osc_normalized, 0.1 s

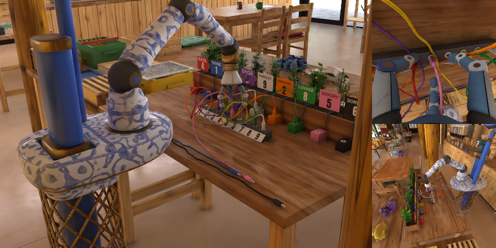R 571 55 899, -13 -23 -96, -52 -81 26, 67, tips 0 -43 147, 35 20 147, -36 20 147. Base. Camera -515 -1207 1505, 52 77 -38, 82 -57 -4

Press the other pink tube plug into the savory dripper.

[0.041, 0.071, 0.130, 0.068, -0.048, 0.000, 0.08, 0.000, 0.000, 0.000, 0.000, 0.000, 0.000, 0.000, 0.000, 0.000, 0.000, 0.000, 0.000]
